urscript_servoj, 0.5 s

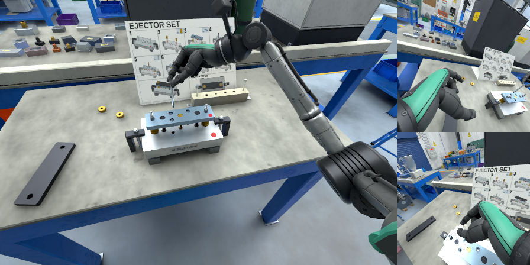R joints 51 33 -24 97 75 -70 36, 571 -75 223, -17 73 -66, 97 23 0, 1, tips 15 34 125, 16 56 126, 6 45 63, -10 43 56, -22 42 51. L joints 84 92 -80 101 143 -40 7, 518 327 231, 6 -84 -54, -100 -8 0, 54, tips 15 0 124, 15 -93 126, 6 -44 74, -10 -40 66, -22 -39 60. Torso joints 229. Base. Head -15 39. Camera 144 -22 479, 65 -20 -73, -26 -97 4
servoj([0.8928, 0.5707, -0.4140, 1.6991, 1.3162, -1.2255, 0.6324]) # right
rq_move(253) # right
set_thumb([0.015, 0.034, 0.125]) # right
set_index([0.016, 0.056, 0.126]) # right
set_middle([0.006, 0.045, 0.063]) # right
set_ring([-0.010, 0.043, 0.056]) # right
set_little([-0.022, 0.042, 0.051]) # right
servoj([1.4691, 1.5983, -1.3900, 1.7606, 2.4879, -0.6923, 0.1202]) # left
rq_move(113) # left
set_thumb([0.015, 0.000, 0.124]) # left
set_index([0.015, -0.093, 0.126]) # left
set_middle([0.006, -0.044, 0.074]) # left
set_ring([-0.010, -0.040, 0.066]) # left
set_little([-0.022, -0.039, 0.060]) # left
set_torso([0.229])
set_base([0.000, 0.000, 0.0000])
set_head([-0.2614, 0.6818])

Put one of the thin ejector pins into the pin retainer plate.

servoj([0.8879, 0.5597, -0.4216, 1.6940, 1.3366, -1.2316, 0.6023]) # right
rq_move(255) # right
set_thumb([0.016, 0.047, 0.121]) # right
set_index([0.018, 0.043, 0.122]) # right
set_ring([-0.011, 0.043, 0.056]) # right
servoj([1.4690, 1.5983, -1.3902, 1.7602, 2.4888, -0.6923, 0.1194]) # left
rq_move(112) # left
set_thumb([0.016, 0.000, 0.124]) # left
set_little([-0.021, -0.039, 0.060]) # left
set_head([-0.2609, 0.6798])
